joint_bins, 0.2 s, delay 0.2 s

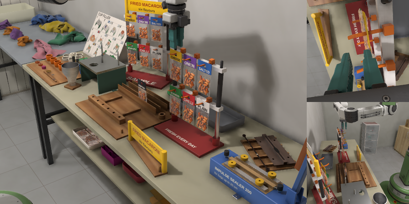R joints -31 81 83 105 -83 -98 7, 735 -162 404, 0 0 -100, 98 18 0, 21. Torso joints 593. Base. Camera 41 -1386 882, 39 80 -46, 90 -44 -2

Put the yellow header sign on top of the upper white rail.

140 132 135 147 124 134 99 119 128 128 128 128
